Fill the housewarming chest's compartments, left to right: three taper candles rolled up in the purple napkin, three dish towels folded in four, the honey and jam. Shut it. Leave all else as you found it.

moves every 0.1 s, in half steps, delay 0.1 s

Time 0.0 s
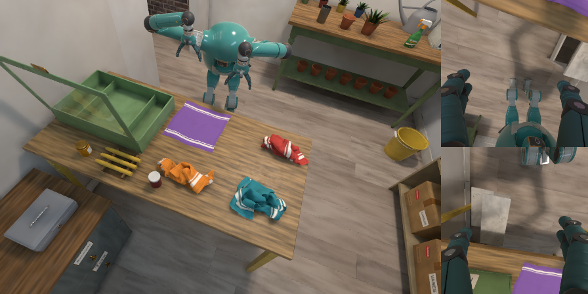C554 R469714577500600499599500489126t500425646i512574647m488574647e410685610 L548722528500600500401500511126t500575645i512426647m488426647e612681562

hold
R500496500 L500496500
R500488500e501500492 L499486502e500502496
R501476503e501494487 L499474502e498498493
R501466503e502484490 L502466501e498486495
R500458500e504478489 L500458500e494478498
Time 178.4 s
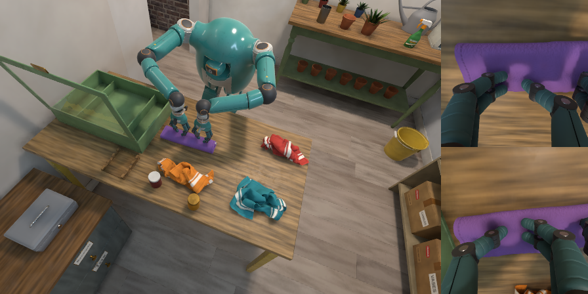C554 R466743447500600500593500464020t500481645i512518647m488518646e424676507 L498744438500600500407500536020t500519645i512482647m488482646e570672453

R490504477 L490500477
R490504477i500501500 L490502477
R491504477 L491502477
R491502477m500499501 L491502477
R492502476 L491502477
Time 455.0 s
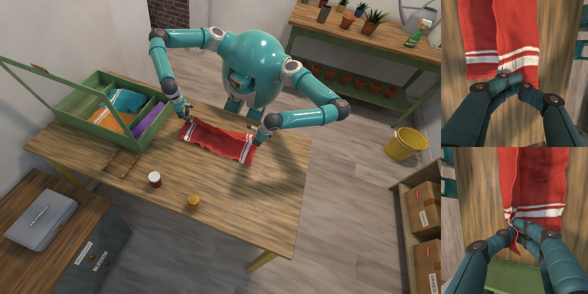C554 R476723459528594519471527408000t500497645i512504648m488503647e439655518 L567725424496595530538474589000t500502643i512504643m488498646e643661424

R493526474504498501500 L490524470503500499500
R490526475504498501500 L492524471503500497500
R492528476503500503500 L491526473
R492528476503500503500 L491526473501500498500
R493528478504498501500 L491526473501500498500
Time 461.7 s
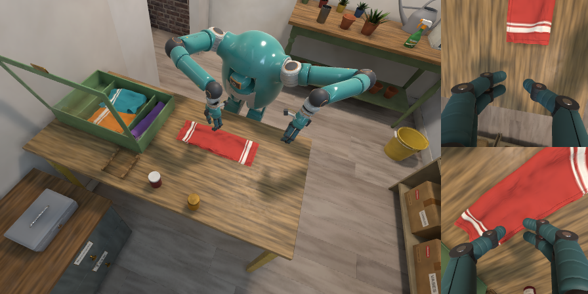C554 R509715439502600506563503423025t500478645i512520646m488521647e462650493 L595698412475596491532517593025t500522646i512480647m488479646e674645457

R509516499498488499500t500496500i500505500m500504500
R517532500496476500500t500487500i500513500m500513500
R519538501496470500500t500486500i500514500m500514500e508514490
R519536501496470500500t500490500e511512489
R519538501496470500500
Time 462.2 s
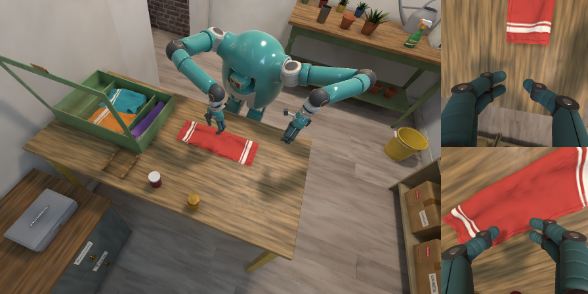C554 R512721439501600504575502434049t500466645i512532647m488532647e463653492 L595698412475596491532517593025t500522646i512480647m488479646e674645457

R521538502496470500500
R519536501496470500500
R519538501496472500500
R515538501496478500500
R511540500498482499500
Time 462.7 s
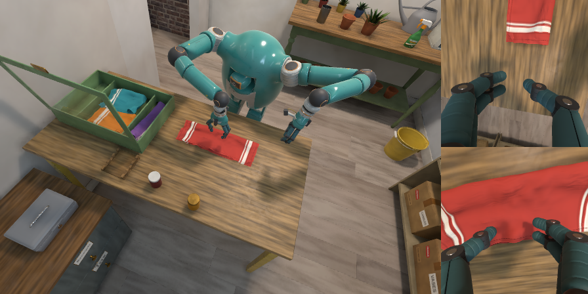C554 R517731439500600501590500457054t500464645i512535646m488535647e465658489 L595698412475596491532517593025t500522646i512480647m488479646e674645457

R506542500498488499500
R503542499500492500500
R503542499500494500500e507518494
R503540499500494500500
R500524500
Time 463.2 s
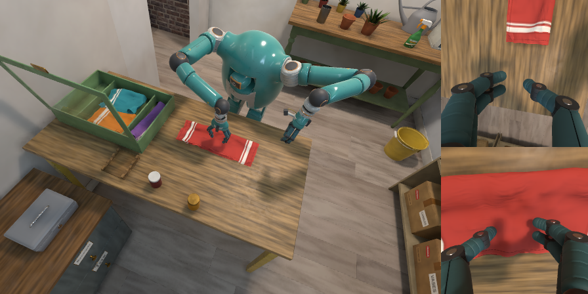C554 R519743439500600500594500466054t500464645i512535646m488535647e467664488 L595698412475596491532517593025t500522646i512480647m488479646e674645457

hold
R500500500
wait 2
R500504500
R500508500
R500510500
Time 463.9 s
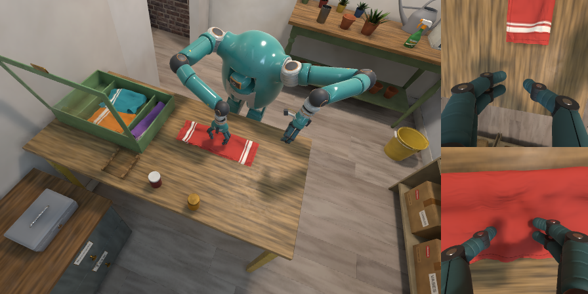C554 R519745439500600500594500467054t500464645i512535646m488535647e467666487 L595698412475596491532517593025t500522646i512480647m488479646e674645457

R500510500
R500510500
R500510500
R500510500
R500510500
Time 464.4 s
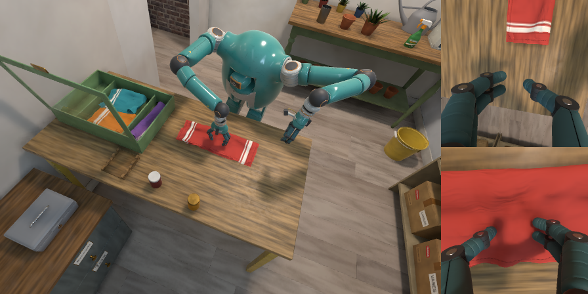C554 R519748439500600500594500467054t500464645i512535646m488535647e467668487 L595698412475596491532517593025t500522646i512480647m488479646e674645457

hold
hold
R500504500
R500506500
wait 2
Rt500505500i500495500m500495500
hold
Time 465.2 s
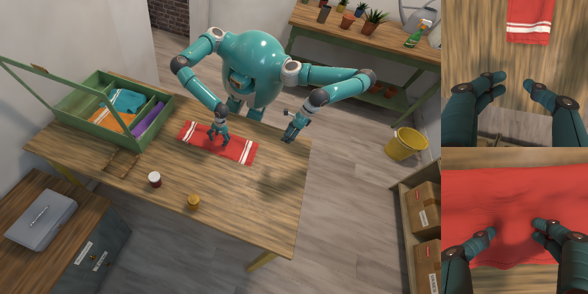C554 R519749439500600500594500467053t500464645i512534646m488534646e467669487 L595698412475596491532517593025t500522646i512480647m488479646e674645457

Rt500505500
R497506501t500505500i500495500m500495500
Rt500505500
Rt500505500i500496500m500496500
Rt500505500i500495500m500496500
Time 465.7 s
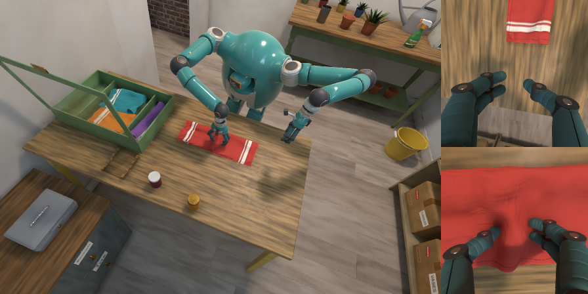C554 R519749439500600500594499467042t500471646i512529646m488530646e467669487 L595698412475596491532517593025t500522646i512480647m488479646e674645457

Rt500505500m500496500
Rt500505500i500496500m500496500
Rt500505500i500496500m500496500
Rt500505500i500496501m500496501
Rt500505500i500496501m500496501
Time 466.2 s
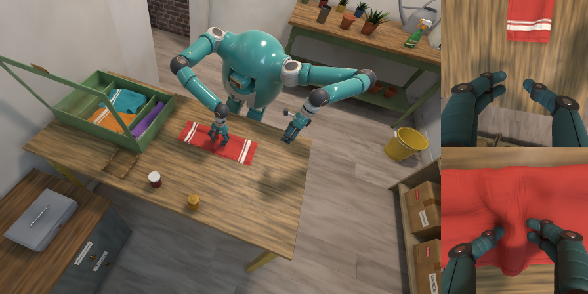C554 R519749439500600500594500467031t500477646i512525646m488526646e467669487 L595698412475596491532517593025t500522646i512480647m488479646e674645457

Rt500505500i500495500m500496500
Rt500505500i500494500m500495500
Rt500506500i500494500m500495500
Rt500506500i500495500m500495500
Rt500506500i500494500m500495500
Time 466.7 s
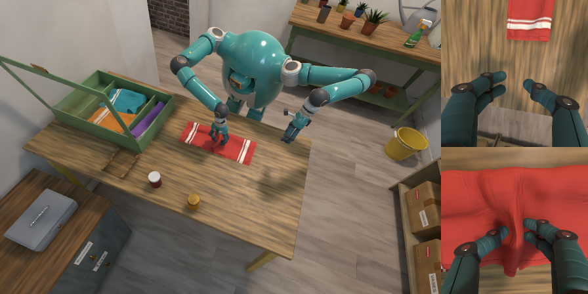C554 R519749439501600500594499467019t500484646i512520647m488520647e467669487 L595698412475596491532517593025t500522646i512480647m488479646e674645457

Rt500506500i500494500m500495500
Rt500507499i500494500m500495500
Rt500502499i500494500m500494500
Ri500494500m500494500
Ri500494500m500494500
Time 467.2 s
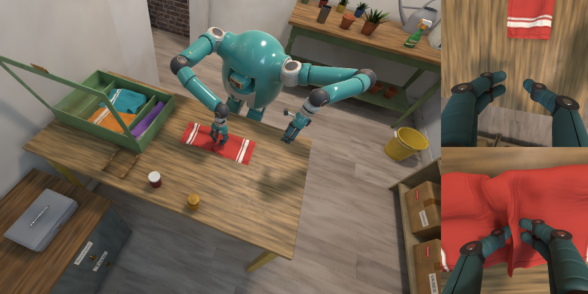C554 R519749439500600500594500467009t500489646i512514647m488515647e467669487 L595698412475596491532517593025t500522646i512480647m488479646e674645457

Ri500494500m500494500
Ri500494500m500494500
Ri500494500m500494500
Ri500494500m500494500
Ri500493499m500494499
